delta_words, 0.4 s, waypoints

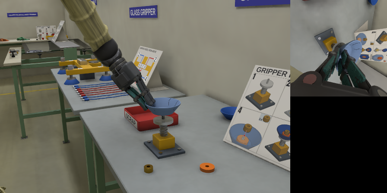R -1 292 970, 60 78 -17, 75 -62 -23, 9. Camera 458, -1 27 96, 100 3 0

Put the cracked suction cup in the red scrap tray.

R left 4 up 22 away 62 cw 7 close 9
